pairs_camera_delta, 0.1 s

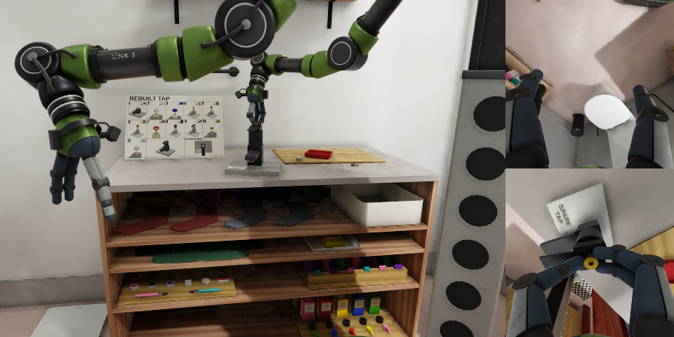R 10 -160 1347, -1 97 25, 35 -23 91, 12, tips 0 -15 129, 12 13 130, -12 14 130. L -295 61 628, -1 97 24, 81 15 -56, 126, tips 0 75 145, 12 -74 147, -12 -74 147. Base. Camera 344, 1 -97 -24

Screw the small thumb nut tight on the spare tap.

R: position x=+0 y=+0 z=+0 rotation rx=-0.4 ry=+1.1 rz=-0.1 grip=-12 thumb thumb_x=+0 thumb_y=+12 thumb_z=-8 index index_x=+0 index_y=-9 index_z=-5 middle middle_x=+0 middle_y=-9 middle_z=-5 | L: position x=+0 y=+0 z=+0 | base forward=+0 left=+0 turn_left=+0.0
